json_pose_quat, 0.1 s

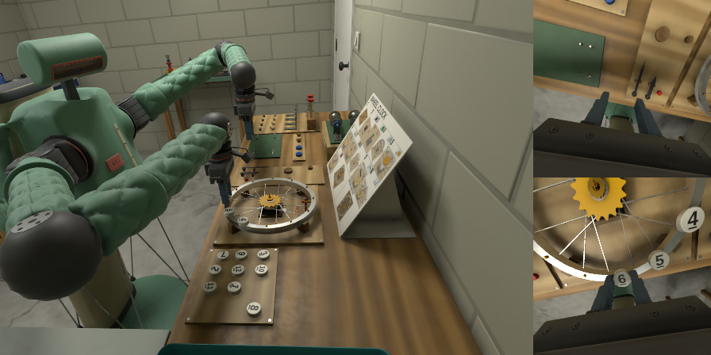R 542 -151 61, 0 0 -100, 1 -100 0, 29. L 572 166 129, 0 0 -100, 2 -100 0, 45. Base. Camera 780 -947 559, -13 87 -48, 99 10 -8
{"right": {"position": [0.542, -0.151, 0.061], "rotation": [0.000, -1.000, -0.004, 0.000], "gripper": 0.029}, "left": {"position": [0.572, 0.166, 0.129], "rotation": [0.002, -1.000, -0.010, 0.000], "gripper": 0.045}, "base": [0.000, 0.000, 0.000]}

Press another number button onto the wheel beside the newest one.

{"right": {"position": [0.542, -0.151, 0.060], "rotation": [0.001, -1.000, -0.004, 0.000], "gripper": 0.044}}
